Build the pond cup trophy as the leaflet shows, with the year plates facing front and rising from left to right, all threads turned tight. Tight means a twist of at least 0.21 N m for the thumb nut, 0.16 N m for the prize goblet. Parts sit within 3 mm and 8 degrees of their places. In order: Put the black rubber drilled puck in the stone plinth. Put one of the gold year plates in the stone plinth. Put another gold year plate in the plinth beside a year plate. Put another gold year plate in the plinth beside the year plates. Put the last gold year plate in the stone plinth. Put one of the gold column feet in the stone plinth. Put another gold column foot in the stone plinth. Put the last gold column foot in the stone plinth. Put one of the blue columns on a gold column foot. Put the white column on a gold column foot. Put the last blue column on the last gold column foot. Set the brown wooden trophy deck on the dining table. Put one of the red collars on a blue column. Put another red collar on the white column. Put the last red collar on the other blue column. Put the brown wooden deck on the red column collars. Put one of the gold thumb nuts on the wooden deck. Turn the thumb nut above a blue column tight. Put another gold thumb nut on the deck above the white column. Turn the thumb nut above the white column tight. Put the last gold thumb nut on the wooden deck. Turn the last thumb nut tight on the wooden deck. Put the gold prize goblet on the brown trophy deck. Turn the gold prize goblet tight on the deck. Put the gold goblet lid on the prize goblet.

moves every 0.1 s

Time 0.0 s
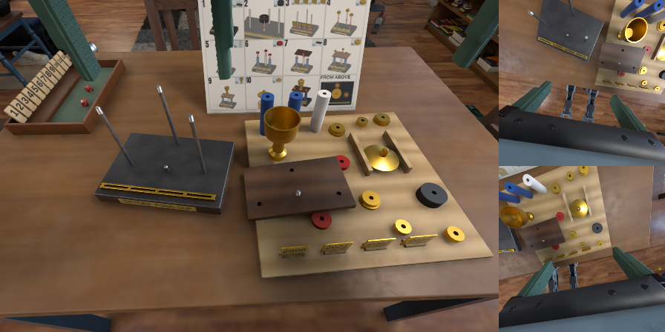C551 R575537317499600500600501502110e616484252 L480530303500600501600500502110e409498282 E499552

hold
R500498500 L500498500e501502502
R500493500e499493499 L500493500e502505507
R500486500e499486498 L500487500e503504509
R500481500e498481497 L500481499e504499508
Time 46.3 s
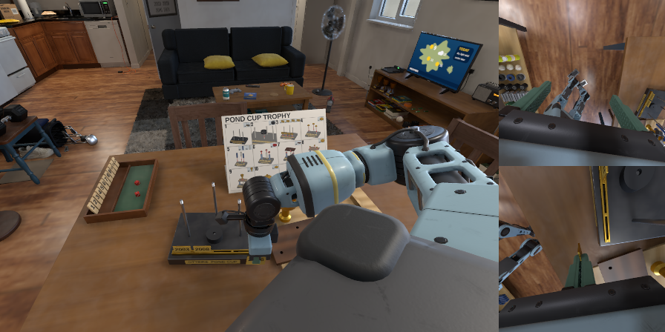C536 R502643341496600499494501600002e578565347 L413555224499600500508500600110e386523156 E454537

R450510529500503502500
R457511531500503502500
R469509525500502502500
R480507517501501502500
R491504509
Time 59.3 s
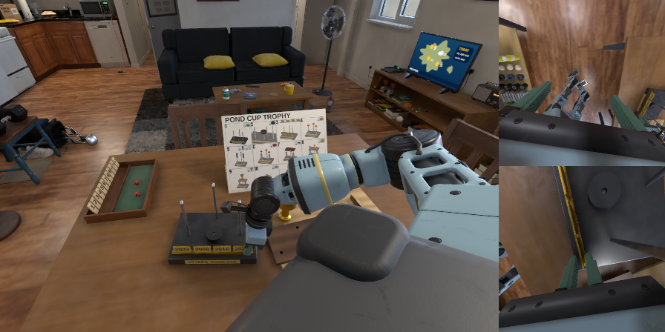C536 R499653355479598499499501600016e580566346 L413555224499600500508500600110e386523156 E454537

R500485500
R506475506500503499500
R514468514499507498540
R524467524499513497540
R534472532499518495540
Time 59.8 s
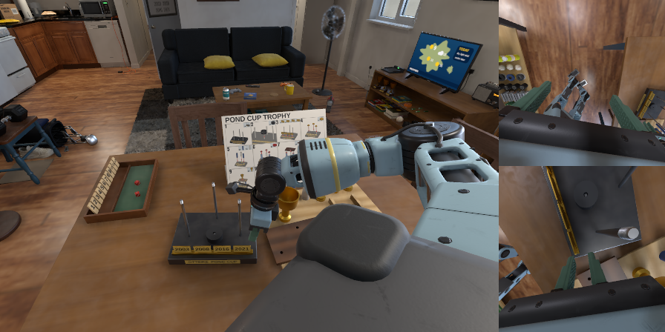C536 R505640361482598500509501600031e586560344 L413555224499600500508500600110e386523156 E454537

R540477538499521494531
R541480539499522494500
R541481539498522494500
R541480539497522494500
R540481537497522495500
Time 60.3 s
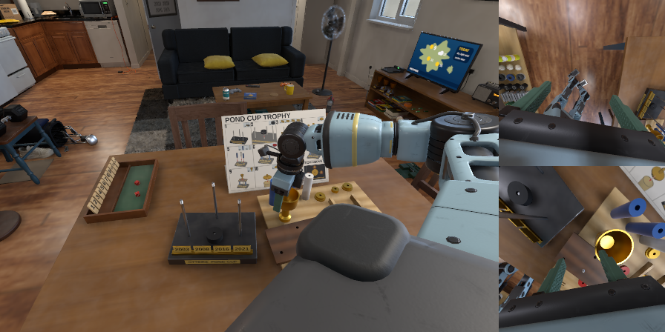C536 R527629382494600502548501588062e594555341 L413555224499600500508500600110e386523156 E454537

R537482534498520495500
R530486527498516496500
R520490519498511497500
R511495511499506498500
R503498504
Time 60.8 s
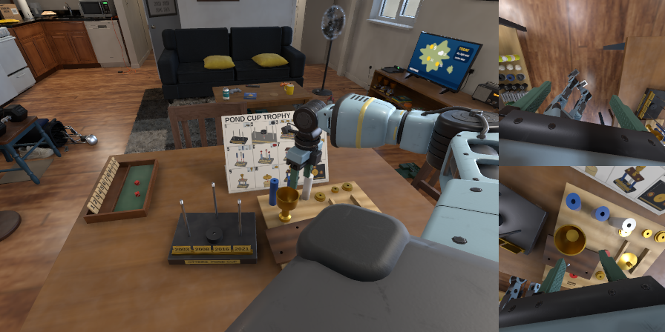C536 R540622395500600499569501572062e594554341 L413555224499600500508500600110e386523156 E454537

hold
R500500500
hold
B500498500
B500493500
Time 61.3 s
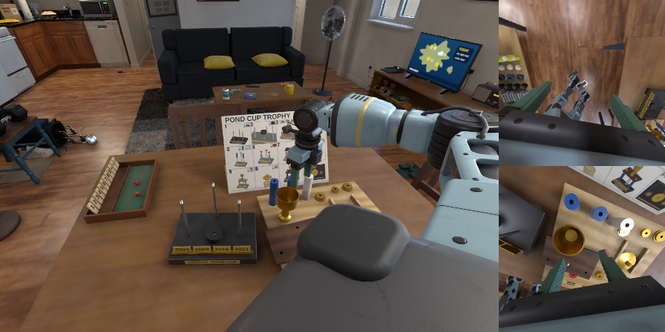C536 R541622395500600499569500572062e594554341 L413556224499600500508500600110e386523156 E454537

B500486500
B499480499
B499474499
B499470499
B499467499
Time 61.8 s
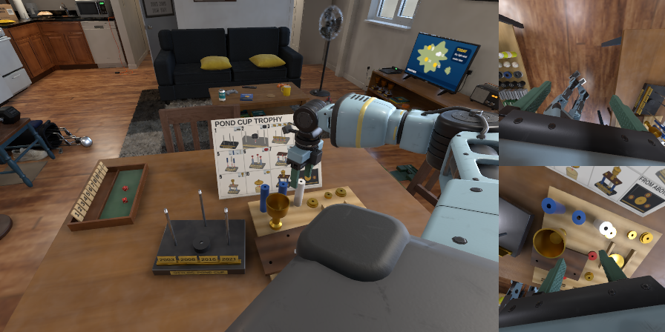C536 R541622395500600499569500572062e593554340 L413555224499600500508500600110e385523155 E454537

B499466499
B500466500
B500467500
B499470499
B499474499
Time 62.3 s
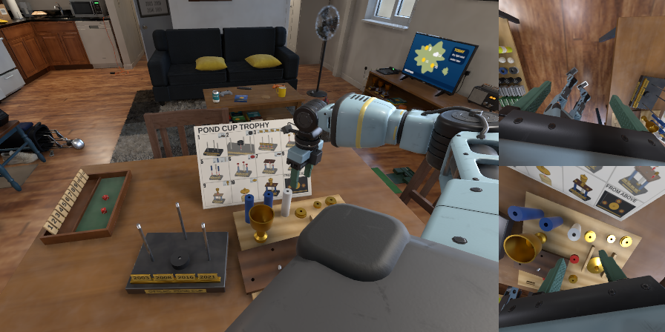C536 R540622395500600499569501572062e594554340 L413555224499600500508500600110e386523156 E454537

B499479499
B500485500
B500492500
hold
hold
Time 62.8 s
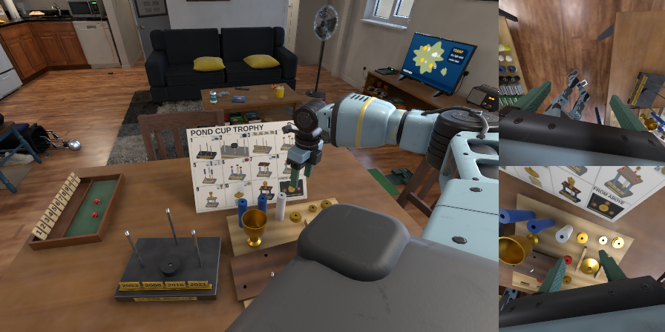C536 R540622395500600499569501572062e594554340 L413555224499600500508500600110e386523156 E454537

hold
hold
hold
hold
hold
hold
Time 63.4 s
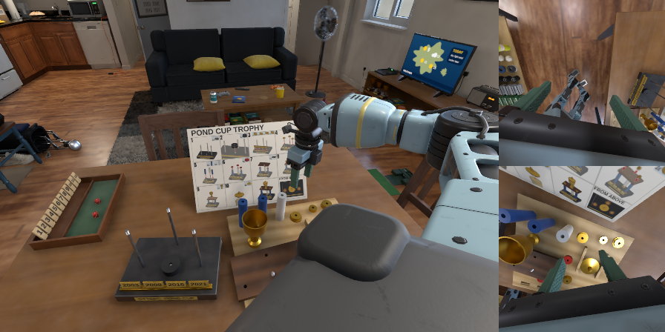C536 R540622395500600499569501572062e594554341 L413555224499600500508500600110e386523156 E454537

R500494500501500501500
R500492501503500503500
R499509501509500510500
R499533501515500516500
R500546501518501518500
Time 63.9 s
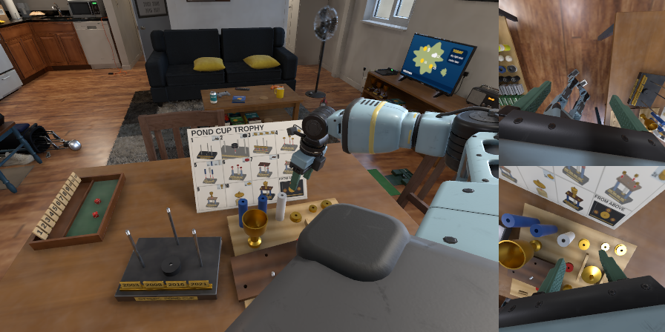C536 R540627395487598512569501572062e601552337 L413555224499600500508500600110e386523156 E454537

R500548501518501519500
R499547501517500518500
R500544501517500517500
R500534500513500514500
R500523499509500510500
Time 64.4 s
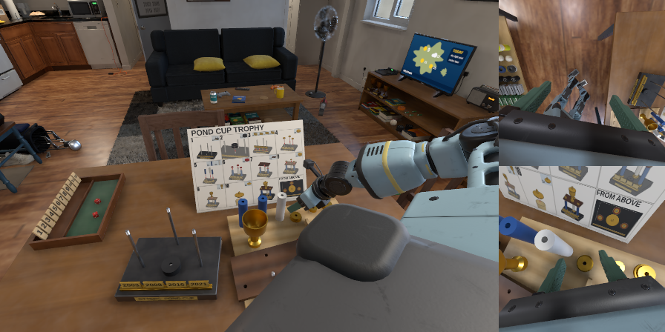C536 R540650396459583539570501572062e604553333 L413555224499600500508500600110e386523156 E454537

R500513499505500505500
hold
hold
R500500500
R500501500
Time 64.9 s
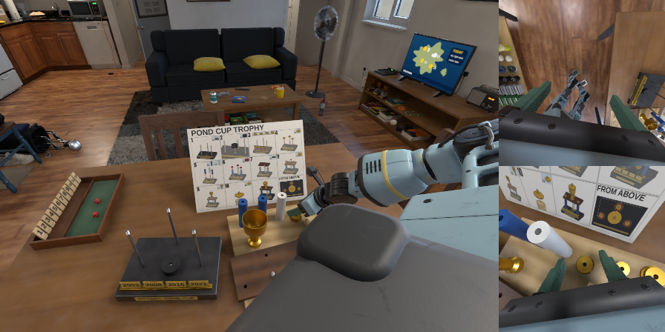C536 R540653395456579542570501572062e603554334 L413555224499600500508500600110e386523156 E454537

R500508499
R501516499
R501521499
R501521501
R500514500
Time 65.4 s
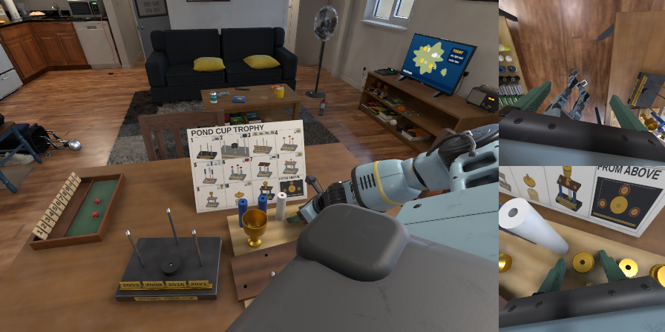C536 R540662395456579542570501572062e601559335 L413555224499600500508500600110e386523156 E454537

R500505500
hold
R500500500500500500460
R500500500500500500460
R500500500500500500460
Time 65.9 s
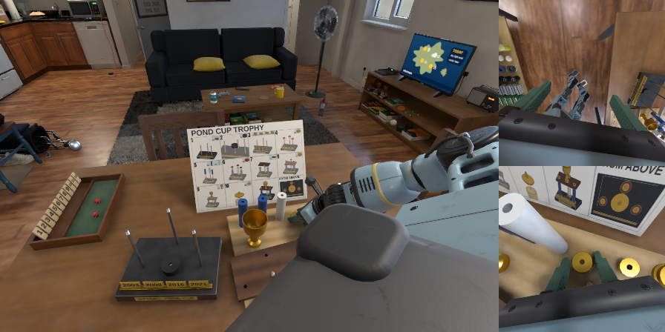C536 R540662395456579542570501572039e600560336 L413555224499600500508500600110e386523156 E454537

R500500500500500500460
R500500500499500500490
R500500500499500500490
R500500500500500500490
hold
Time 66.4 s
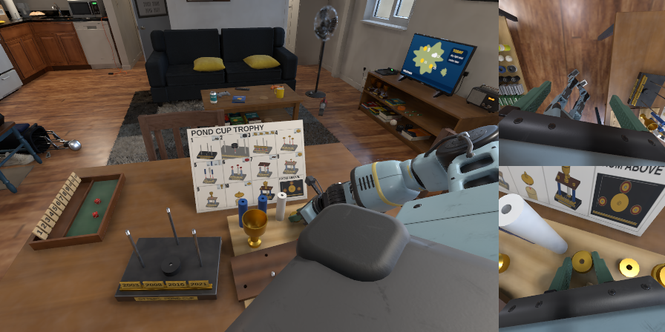C536 R540662395456579542570501572038e600560336 L413555224499600500508500600110e386523156 E454537

hold
hold
hold
R500489500
R500477500
R500464501
